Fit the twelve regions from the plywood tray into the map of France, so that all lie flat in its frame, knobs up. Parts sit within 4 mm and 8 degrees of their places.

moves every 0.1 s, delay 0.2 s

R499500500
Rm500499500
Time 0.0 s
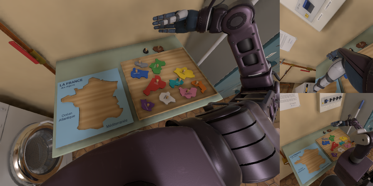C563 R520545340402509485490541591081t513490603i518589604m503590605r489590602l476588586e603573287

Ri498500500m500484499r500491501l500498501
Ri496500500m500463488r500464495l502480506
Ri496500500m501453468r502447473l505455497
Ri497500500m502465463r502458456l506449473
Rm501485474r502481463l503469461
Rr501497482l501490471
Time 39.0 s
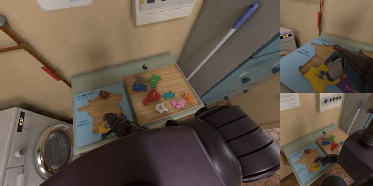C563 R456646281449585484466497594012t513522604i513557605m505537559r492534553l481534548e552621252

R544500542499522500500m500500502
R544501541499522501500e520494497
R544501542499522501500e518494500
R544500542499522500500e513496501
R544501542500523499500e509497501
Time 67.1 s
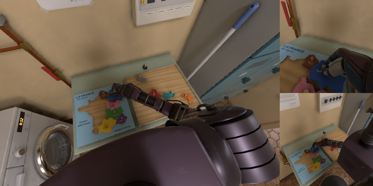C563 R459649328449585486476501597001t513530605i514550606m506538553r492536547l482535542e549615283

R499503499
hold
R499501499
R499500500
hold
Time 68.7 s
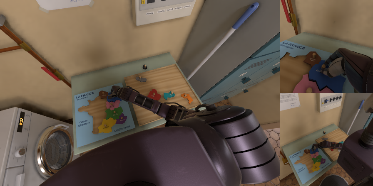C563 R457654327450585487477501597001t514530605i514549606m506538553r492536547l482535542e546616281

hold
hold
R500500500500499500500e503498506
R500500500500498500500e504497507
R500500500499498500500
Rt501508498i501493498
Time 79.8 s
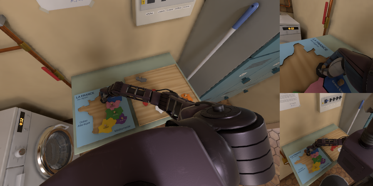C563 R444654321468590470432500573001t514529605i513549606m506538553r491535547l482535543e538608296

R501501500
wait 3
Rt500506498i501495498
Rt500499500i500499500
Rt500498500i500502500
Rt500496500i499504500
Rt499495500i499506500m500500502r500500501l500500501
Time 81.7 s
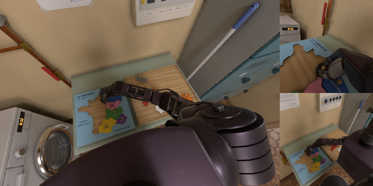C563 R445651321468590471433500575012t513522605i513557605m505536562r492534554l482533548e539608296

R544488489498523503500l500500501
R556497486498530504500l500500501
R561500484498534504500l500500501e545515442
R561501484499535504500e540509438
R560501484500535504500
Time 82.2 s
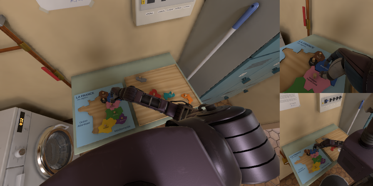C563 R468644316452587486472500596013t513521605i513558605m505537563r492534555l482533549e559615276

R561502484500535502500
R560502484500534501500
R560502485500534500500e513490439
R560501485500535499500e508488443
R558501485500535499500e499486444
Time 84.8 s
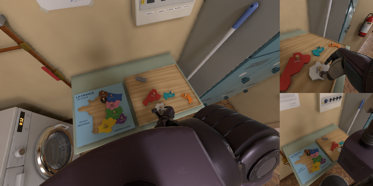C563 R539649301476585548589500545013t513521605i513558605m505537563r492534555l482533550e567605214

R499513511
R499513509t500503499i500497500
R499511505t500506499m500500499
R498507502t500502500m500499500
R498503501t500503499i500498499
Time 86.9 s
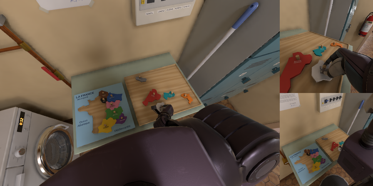C563 R540651305477585547590500544001t512530605i513550605m506537558r492534552l482533547e566608218

R499493501
hold
Rm500500498r500501498l500501498
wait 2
R495497500500497500500
R490494501500493500500t502510497m500501499r500501499
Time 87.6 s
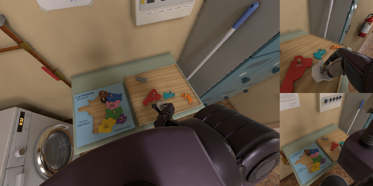C563 R539647305477585547590500544001t513530605i513550605m506537554r492535548l482535544e566608218

R482494501500487500500
R474496502500481500500e504499502
R465498502500475500500
R458499503500470500500
R455500503500467500500
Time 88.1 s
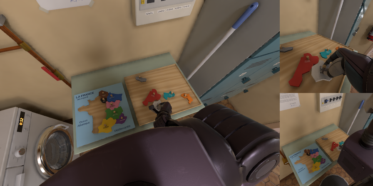C563 R530644305467585541578500563001t513530605i513550605m506538553r492536547l482535543e569608220

R454500503500466500500
R453500504499465500500e519505549
R452500504499465501500e515504556
R452500504499465501500e509503559
R452500503500465500500e502502562
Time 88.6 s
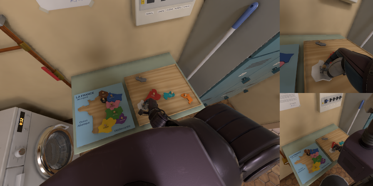C563 R506644306450585514527500596001t513530605i513550605m506538553r492536547l482535543e577611241

R452500503500465500500
R452500503499465500500
R452500504499465500500
R451500504499465500500
R451499504499465500500
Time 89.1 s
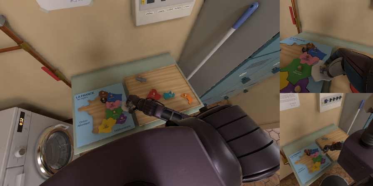C563 R480645307451585481464500593001t513530605i513550605m506538553r492536547l482535543e572611274

R450499503499465501500
R451500503500465501500
R453501503500467500500
R457503503500471500500
R464506502500476500500
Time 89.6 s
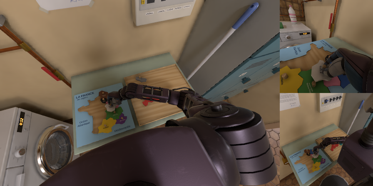C563 R455645307472585456416500554001t513530605i513550605m506538553r492536547l482535543e550602303

R473509500500482500500
R482511499500487500500
R490510499501493500500e480498500
R496508499501497500500e490499500
R499505500
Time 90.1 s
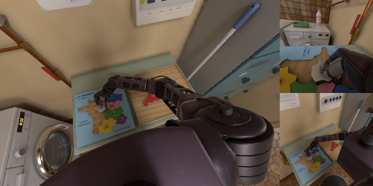C563 R442649308489585448402500522001t513530605i513550605m506538553r492536547l482535543e532598307

hold
R499501499
hold
hold
hold
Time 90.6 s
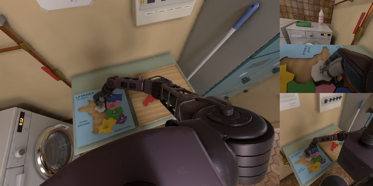C563 R441652308490585448402500519001t513530605i513550605m506538553r492536547l482535543e529598307

hold
Rt500510497
R501499498
hold
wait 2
R499502499499499500500
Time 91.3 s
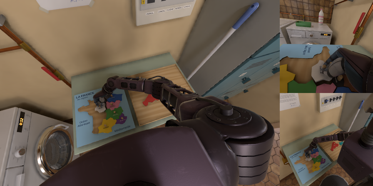C563 R441652308490585449402500520001t513530605i513550605m506538553r492536547l482535543e529598307

R498504499499498500500
R498505499499498500500
R500505499
R502504501
R503502502
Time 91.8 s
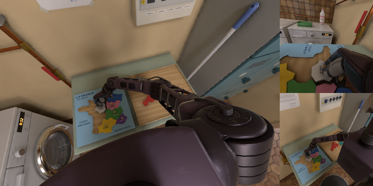C563 R441653308491584447401500517001t513530605i513550605m506538553r492536547l482535543e527598306

R503501502
R503501502500499500500
R502501501
hold
hold
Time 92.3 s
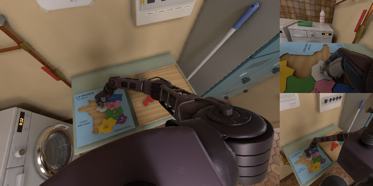C563 R442655309491584447401500516001t513530605i513550605m506538553r492536547l482535543e528599306

Rt501505499i501495499
Rt500499500i500499500
Rt500498500i500502500
Rt500496500i500504500
Rt500496500i500504500
Rt500496500
Ri499500500m500501503r500498502l500499503
Rm500499505r500498505
Rr500499504l500498505
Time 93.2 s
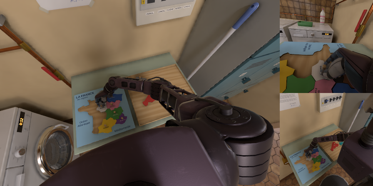C563 R442655309491584447401500516009t513525605i513555606m506538553r492536547l482535543e528599306

hold
R500496499t500497500i500502500m500498504r500500502l501499503
R500491499
R503483500500502500500m499500504r500500502
R510475501500504500500r500500502l500500501
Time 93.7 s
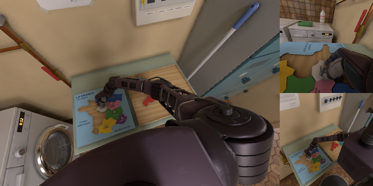C563 R443654309491584447401500516009t513524605i512555606m506537558r492534552l482533549e528598306

R524476503500510500500
R543486506500517500500r500500502
R557495508499523501500
R563498508498525501500
R563500508499525501500
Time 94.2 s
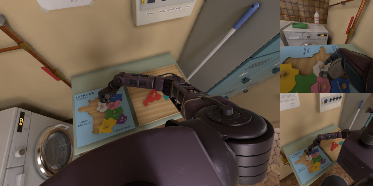C563 R456644312481585450406500535012t512522605i513557606m505536562r492534555l482532550e554596308

R563501508499525500500
R562501507499525500500
R563501508499526500500
R562501508500525500500
R562501508500525500500
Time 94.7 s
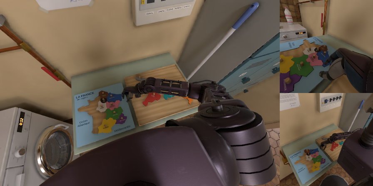C563 R489644316459583463432500574012t512522605i513557606m505536562r492534556l482532550e587591292

R563501508500526500500
R563501508500526500500
R561501508500526500500
R561502509500526500500
R562502509500526499500
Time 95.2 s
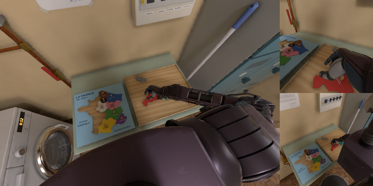C563 R522644322446583485473500596012t512522605i513557606m505536562r492534556l482532550e605581271

R561502508500525499500
R557503507500524499500
R549505507500521499500
R538507505500516499500
R527509504500512499500
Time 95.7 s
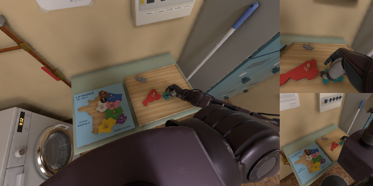C563 R552644326444583509517500599012t512522605i513557606m505536562r492534556l482532550e609578250

R518510503500508499500
R509508502500504499500
R503506501500502499500
hold
hold
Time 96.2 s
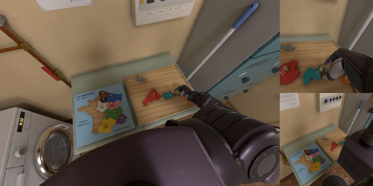C563 R563648328447583517531500595012t512522605i513557606m505536562r492534556l482532550e607581246

hold
R499501500
hold
R499500500
hold
hold
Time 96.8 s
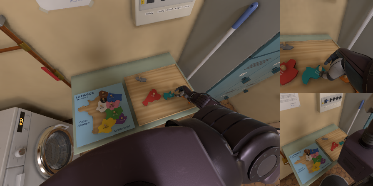C563 R563649328447583518532500595012t512522605i513557606m505536562r492534556l482532550e607582245

hold
hold
R498500501
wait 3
R496504504
R494509508
R493513509
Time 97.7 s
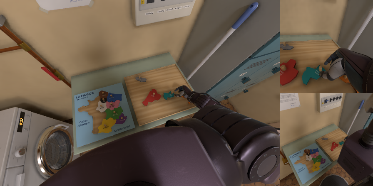C563 R563649329447583518532500595012t512522605i513557606m505536562r492534556l482532550e606583246

R493514507t500502499i500497499
R495511503t500502500i500498500
R497507501t500502500i500498500
hold
hold
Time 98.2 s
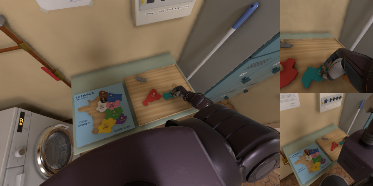C563 R560655332447583518532500595010t513523605i513555606m505537562r492534556l482532550e603588249

hold
Rt500505500i501494500
hold
Rt500505500i501493500
Rt500505500i500494500
Rt500504499i500495498r500500499
Rt500508497i501491496m500500498r500500498l500501498
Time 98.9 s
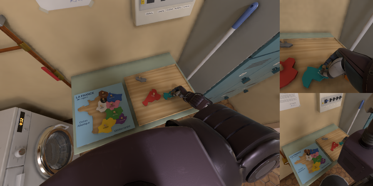C563 R560655332447583518532500595003t513528605i514550606m505537562r492534556l482532550e603588249

R499498500t501509496i502490495m501500497r500500497l501500498
R499492500t501511497i502490497l501500498
R499486500t501511497m500500497r500500498l501500498e507490501
R498481500m500500497r500500498e509487502
R498482500e508488501
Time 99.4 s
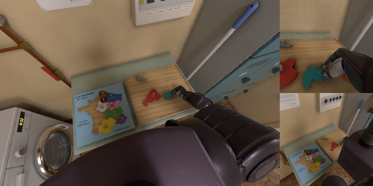C563 R561653332447583518532500595001t512529604i514548606m506537559r492534553l483533548e604586249

R499487500i501489496m500500497r500500498l500500498e505491501
R499493500e503494501
Rm500500498r500500498l500500498
Rt502510497m500500498r499500498
hold
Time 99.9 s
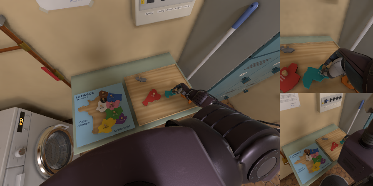C563 R560647332447583518532500595001t512529605i513548606m505537555r492534550l483533545e607582249

hold
R494496499500499500500m500501499r500501499l500501499
R487494498500498500500
R475495497500496500500
R463497495500493500500
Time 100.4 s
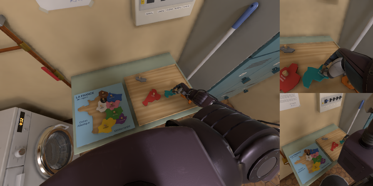C563 R559646331447583517531500595001t513529605i513548606m505538553r492534548l482534544e607582249

R451498493500491501500
R443499491500489501500t501510497r500501499l500501499
R438499490501488501500e483523516
R436499490500488501500
R437500490500488501500
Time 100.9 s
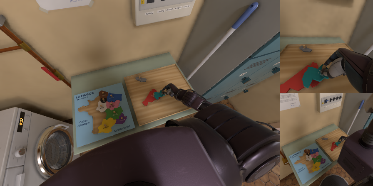C563 R539645328445583510519500598002t513529605i513548606m505538553r492535548l482534543e602590253

R437500490500487501500
R436500490500487501500
R437500490500488501500
R436500490499488500500
R436499490499488500500e457519522
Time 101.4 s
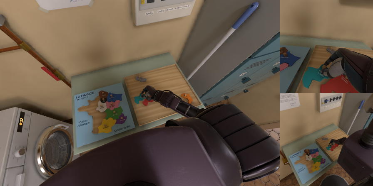C563 R505644323443582498496500600002t513529605i513548606m505538553r492535547l482535543e587605262

R436499490500488500500e456515522
R437500490500488500500
R437500490500488500500
R436499490500488500500
R437500489500488500500
